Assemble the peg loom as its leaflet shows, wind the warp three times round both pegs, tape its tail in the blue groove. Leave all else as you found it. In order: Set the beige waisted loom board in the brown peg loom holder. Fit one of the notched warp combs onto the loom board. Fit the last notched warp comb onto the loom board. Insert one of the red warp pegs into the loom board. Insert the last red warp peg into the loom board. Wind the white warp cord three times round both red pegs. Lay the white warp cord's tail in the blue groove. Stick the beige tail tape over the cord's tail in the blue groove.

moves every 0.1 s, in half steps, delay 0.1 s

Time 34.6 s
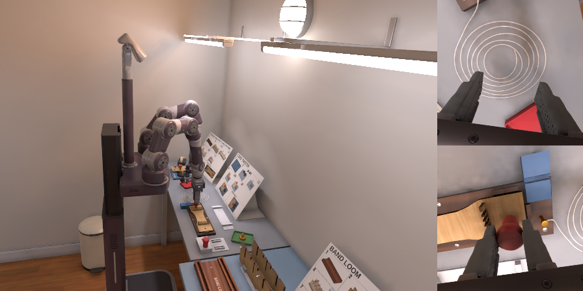C519 R484735656500600500470500596033e469612637 L476728702500600500405500530068e467602700

R497522498
R497520498500498500500
R497520498
R498522496
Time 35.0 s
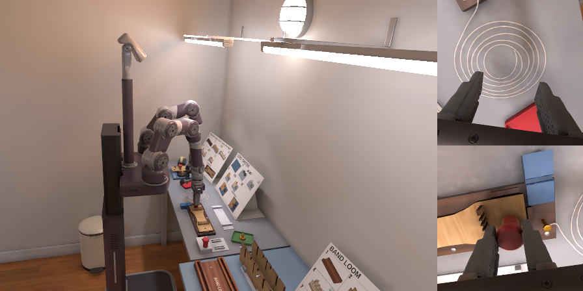C519 R483738656501600500470500595033e469615638 L476728702500600500405500530068e467602700

hold
R498514496
hold
hold
R498506496
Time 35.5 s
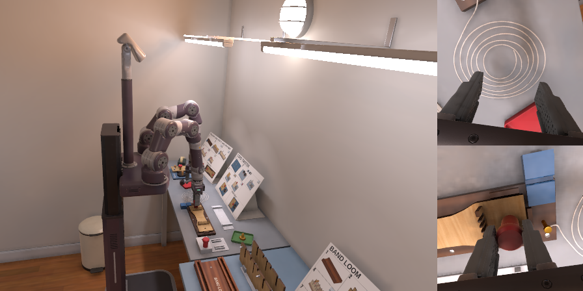C519 R483738656501600500470500595033e470615638 L476728702501600500405500530068e467602700

R498500496
R498498496
hold
hold
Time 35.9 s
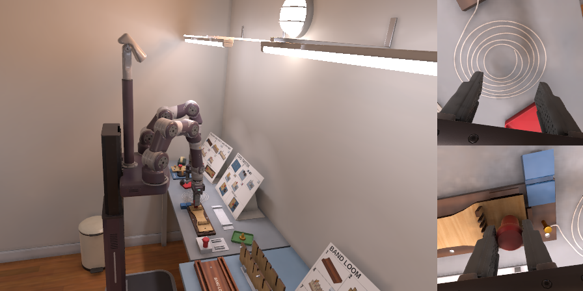C519 R483738656500600500470500595033e469615638 L476728702500600500405500530068e467602700

R498496496
hold
hold
R498494496
hold
hold
R498498499500500500500
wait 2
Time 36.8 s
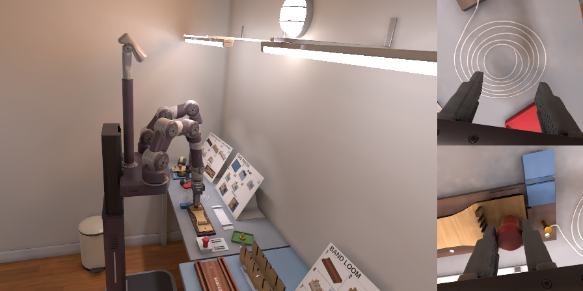C519 R483738656500600500470500595033e469615638 L476728702500600500405500530068e467602700

hold
R499498497500500500513
hold
hold
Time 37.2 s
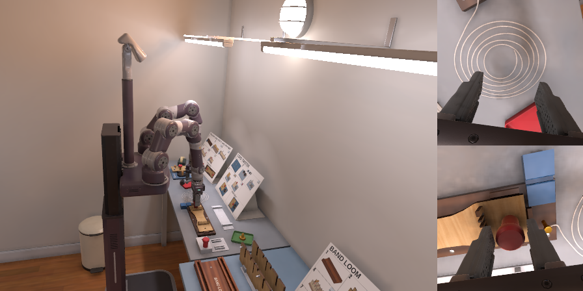C519 R484738656500600500470500595046e470615638 L476728702500600500405500530068e467602700

hold
R497490498
R497468493
R502454479500500500510
R509456451
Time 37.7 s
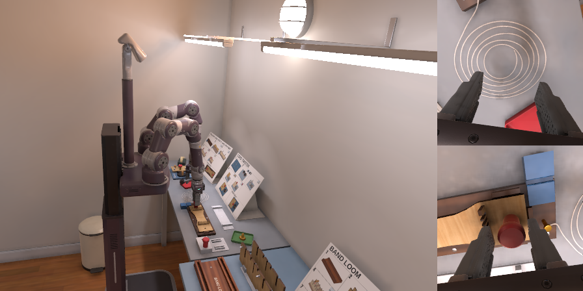C519 R484734655501600500470500595046e468610636 L476728702500600500405500530068e467602700

R513466424
R517482408
R520492400
R521496395
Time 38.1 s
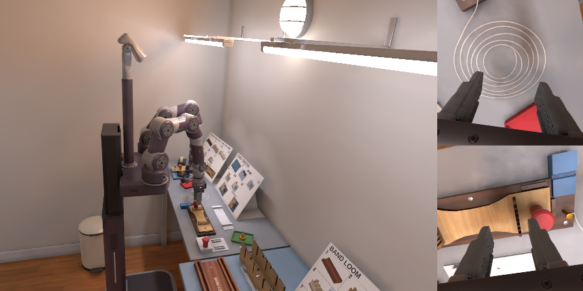C519 R486729642500600501470499595056e471605627 L476728702500600500405500530068e467602700

R521496395
R519498394
R519498394
R520496393
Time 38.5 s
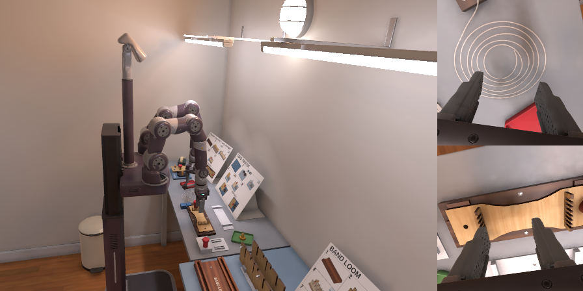C519 R491728618500600501470499595056e477602609 L476728702500600500405500530068e467602700

R518496391
R518498391
R519498394496502499500
R517496393
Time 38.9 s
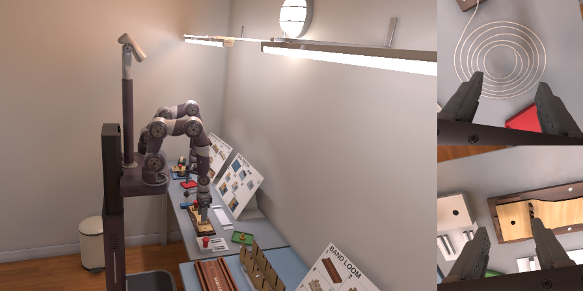C519 R495727596500600502470498595056e479602593 L476728702500600500405500530068e467602700

R519496394
R519496394
R517496400
R514496415
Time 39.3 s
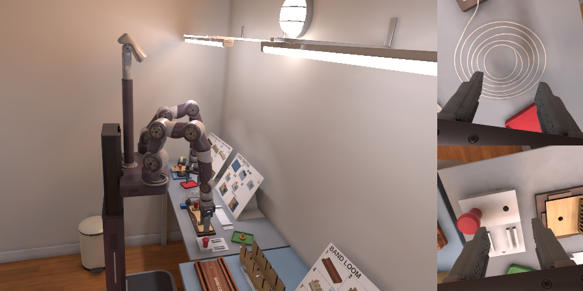C519 R500727575500600501470499596056e480603579 L476728702500600500405500530068e467602700

R510496439
R504498469
hold
R497498501
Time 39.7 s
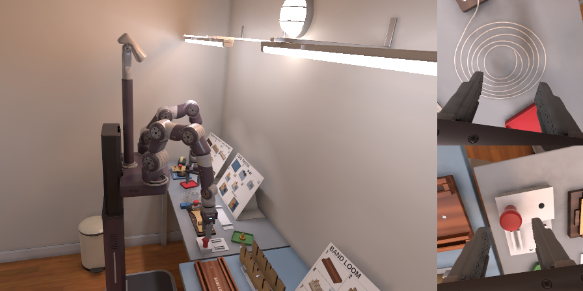C519 R502726565500600501470499596056e480603574 L476728702500600500405500530068e467602700

hold
R497504501
R499518502
R498532503498498499500
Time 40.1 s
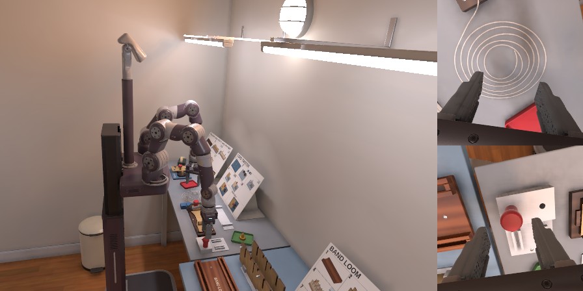C519 R502727565500600500470500596056e481605574 L476728702500600500405500530068e467602700

R498536503
R498534503
R497530501
R497524501
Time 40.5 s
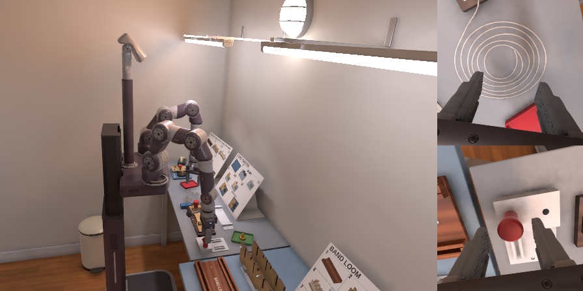C519 R502735565500600500470500595056e484611573 L476728702500600500405500530068e467602700

R497512501
hold
hold
R497498501500500500460
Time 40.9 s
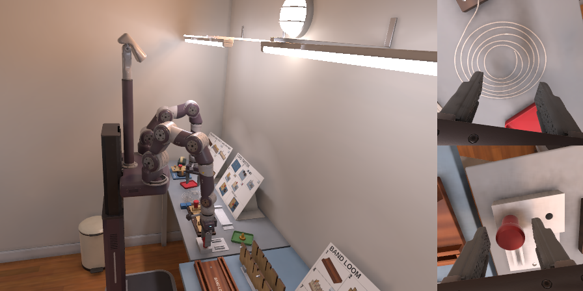C519 R502738565500600500470501595056e485613573 L476728702500600500405500530068e467602700

R497498501500500500460
R499498502501500498461
hold
hold
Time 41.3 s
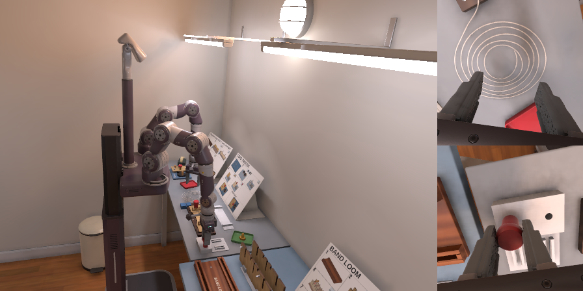C519 R502738565501600500470500595033e484613572 L476728702500600500405500530068e467602700

hold
hold
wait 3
R496474502
R497450505
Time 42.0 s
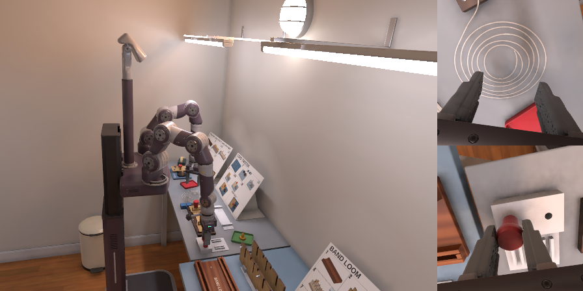C519 R502737566501600500470500595033e484613572 L476728702500600500405500530068e467602700

R498436511
R497436522
R497454551
R495480581
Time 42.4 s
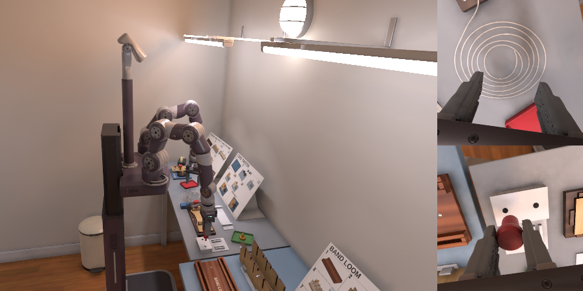C519 R501724571501600499470501595033e479601579 L476728702500600500405500530068e467602700

R494496600
R494502608
R493504609e501504569
R491506605e497508568
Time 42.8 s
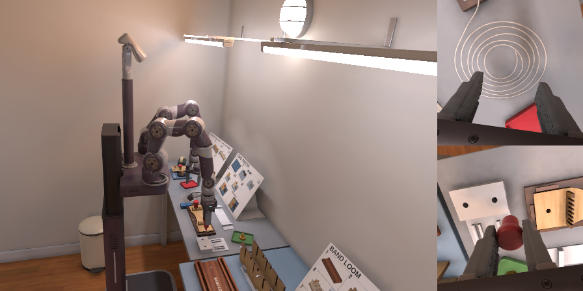C519 R501724592501600499470501595033e479600593 L476728702500600500405500530068e467602700

R492510579
R494514552
R498512525
hold
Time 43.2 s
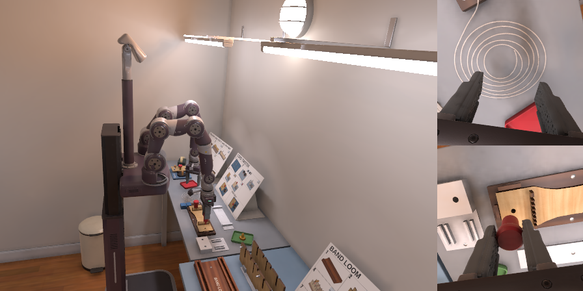C519 R500726604501600499470501595033e480602601 L476728702500600500405500530068e467602700

hold
hold
R497510501
R497522501
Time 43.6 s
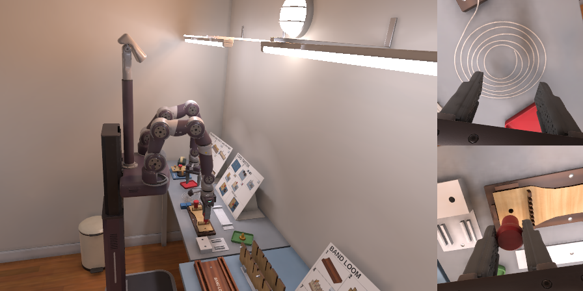C519 R500728604501600500470501595033e481603601 L476728702500600500405500530068e467602700

R497526501
R497522501
R497518501
R497516501
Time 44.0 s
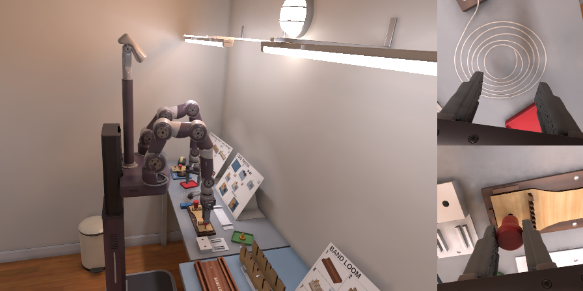C519 R499733604500600500470500595033e483607602 L476728702500600500405500530068e467602700

hold
R498502499
hold
hold
R497508501
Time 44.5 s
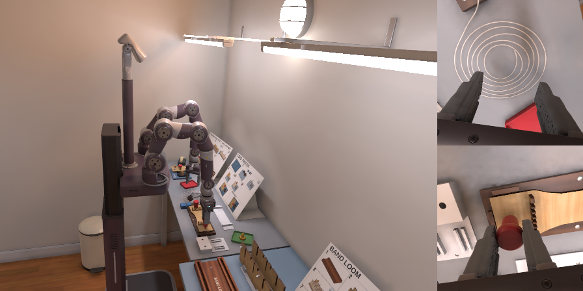C519 R499734604501600500470501595033e484609602 L476728702500600500405500530068e467602700

R497520501
R498522499
R498522499
R498520499
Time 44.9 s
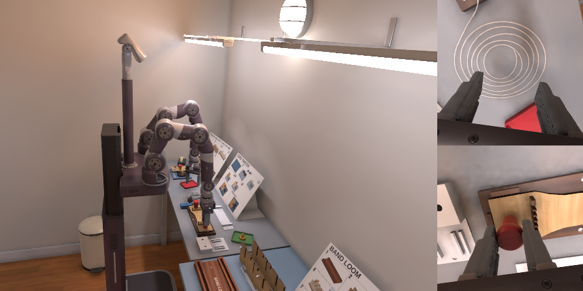C519 R499737604501600500470501595033e485611602 L476728702500600500405500530068e467602700

R498524499
R498520499
hold
hold
R497506498
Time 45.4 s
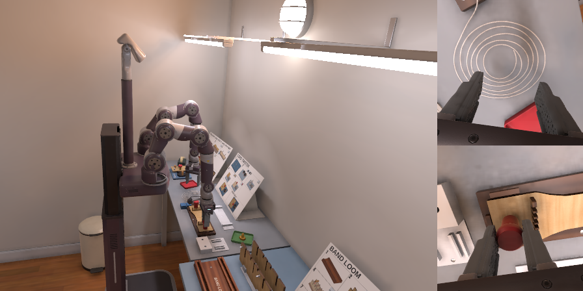C519 R500738604501600500470501595033e486613602 L476728702501600500405501530068e467602700

R497498498
R497496498
hold
hold
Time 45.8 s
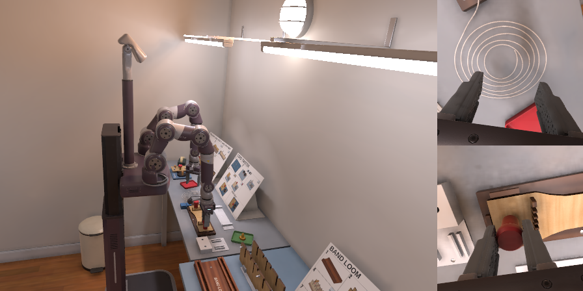C519 R500738604501600500470500595033e486612602 L476728702500600500405500530068e467602700

hold
hold
R498498499500500500500
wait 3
R498498499500500500513
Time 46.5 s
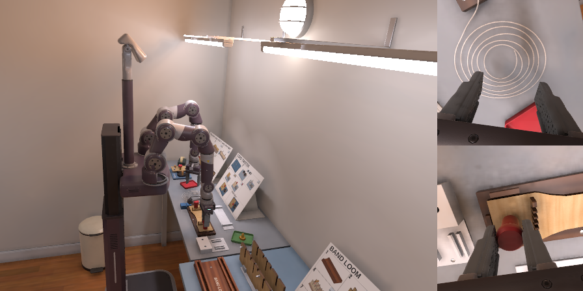C519 R500738604501600500470500595033e486612602 L476728702500600500405500530068e467602700

hold
hold
hold
hold
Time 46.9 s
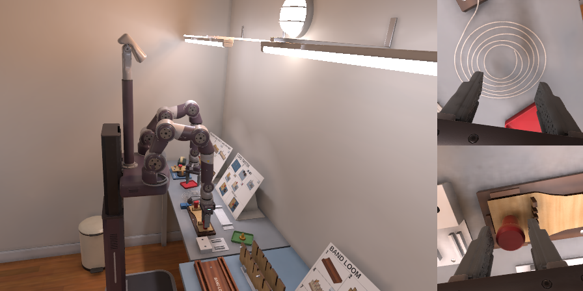C519 R500738604501600500470500595046e486612602 L476728702500600500405500530068e467602700

R497480501
R498458496499500502460
R504442481499500502460
R512438462500502500467
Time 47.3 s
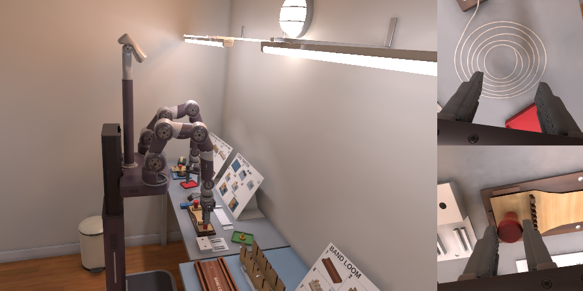C519 R500731603501600499470501595002e483606601 L476728702500600500405500530068e467602700

R522452435
R532466418500500500500 L498500499500500500460
R535476406 L501514498500494500460
R534480404499498502500 L503532499500488500460
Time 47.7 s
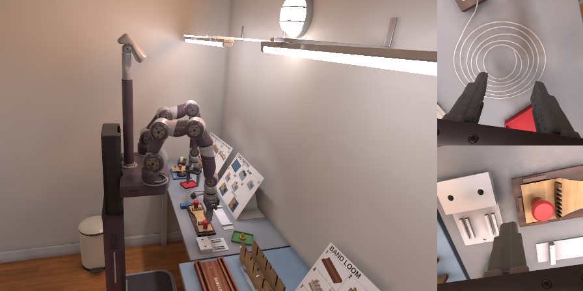C519 R506723587501600500470500595000e481600589 L476729702500600500404500529028e468603700

R530484414497482501500 L503548499500482500488
R524488426498458499500 L503556499500480500500
R521490434498444499500 L501554498501480498500
R520492436497438501500 L498548499501484498500
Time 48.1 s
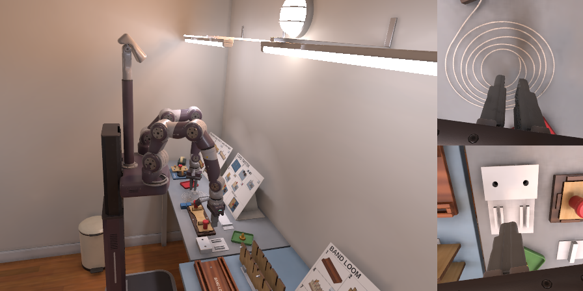C519 R511721573500600501452499588000e482600582 L477739702500600500401500517016e471611701

R520492436497436501500 L498540499500490500500
R520492436498436499500 L500534500500496500500
R520492436498436499500 L500526500
R517492439497438501500 L497518501
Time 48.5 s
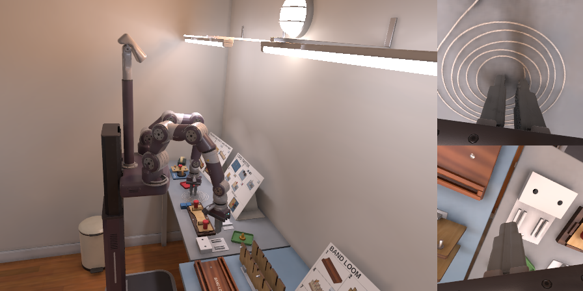C519 R517719558500600501414500552000e483602572 L477749701500600500401500511016e475622701

R514492447497446501500 L497508501
R512494457498456499500
R507496476498474499500
hold
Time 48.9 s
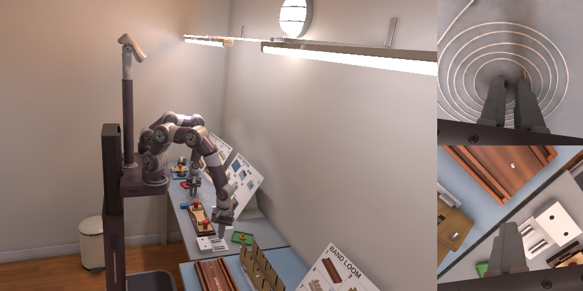C519 R519718549500600501403500522000e484604568 L477750701500600500401500511016e476623701

hold
R499498502500500500500
R497498501
hold
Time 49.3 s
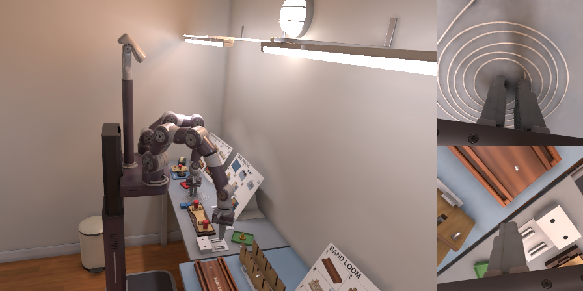C519 R520718549500600500402500522000e484604567 L477750701500600500401500511016e476623701

hold
L499500502
L499502502
hold
L499502502
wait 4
L507500500
